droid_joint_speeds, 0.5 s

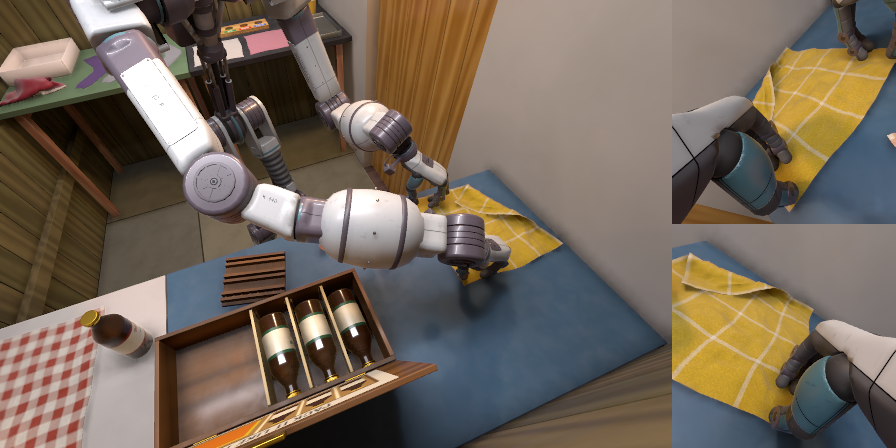R joints 76 11 -72 52 80 -50 -33, 844 91 21, -1 0 -100, 45 89 0, 26, tips 21 34 154, 30 81 155, 6 81 154. L joints 22 13 -18 113 -15 -96 53, 617 203 21, 1 -1 -100, -79 -61 0, 26, tips 21 -35 153, 30 -81 155, 6 -81 154. Torso joints 539. Base. Camera 898 -389 717, -47 40 -79, 70 71 -6

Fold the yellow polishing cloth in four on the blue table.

[0.00, -0.01, 0.00, -0.01, 0.00, 0.00, 0.00, 0.86, -0.001, 0.014, 0.000, 0.000, -0.009, 0.000, -0.002, -0.011, 0.000, 0.01, 0.00, 0.00, -0.01, 0.00, 0.00, 0.00, 0.85, 0.000, -0.009, 0.000, 0.000, 0.010, 0.000, 0.000, 0.010, 0.000, -0.001, 0.000, 0.000, 0.000]
